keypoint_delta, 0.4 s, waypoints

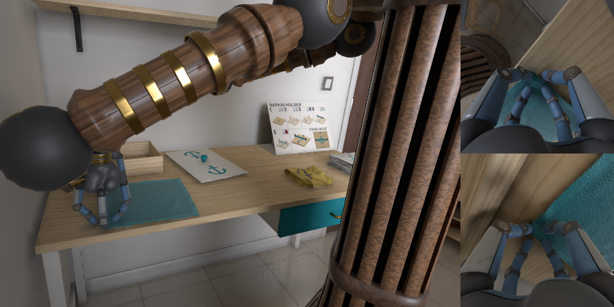R -430 479 965, 1 100 0, 38 -1 -92, 35, tips 0 -27 179, 27 0 179, 0 27 179, -27 0 179. L -341 478 747, -1 100 0, -93 -1 -36, 35, tips 0 27 179, 27 0 179, 0 -27 179, -27 0 179. Base. Camera 498, 2 32 95, 100 -7 0

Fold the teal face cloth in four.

R500503499504501491497501510t500506500i496500500m500495500r505500500 L499502501509500502493500496t500495500i495500500m500504500r505500500 B500500500
